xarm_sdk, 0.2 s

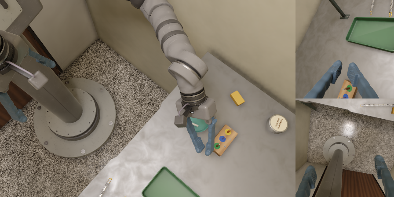R 327 -94 1173, 0 0 -100, 18 -98 0, 124. L 741 30 956, 56 -46 -69, -80 -9 -59, 13. Camera 666 -147 1736, -17 27 -95, 86 51 -1
right.set_servo_cartesian([326.9, -94.1, 1172.6, -179.9, 0.1, 10.3])
right.set_gripper_position(850)
left.set_servo_cartesian([740.9, 30.3, 955.6, -139.8, -24.8, -102.9])
left.set_gripper_position(91)

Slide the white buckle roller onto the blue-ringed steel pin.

right.set_servo_cartesian([326.9, -94.0, 1172.6, -179.9, 0.0, 10.2])
left.set_servo_cartesian([719.4, 2.9, 944.2, -138.4, -5.9, -117.9])
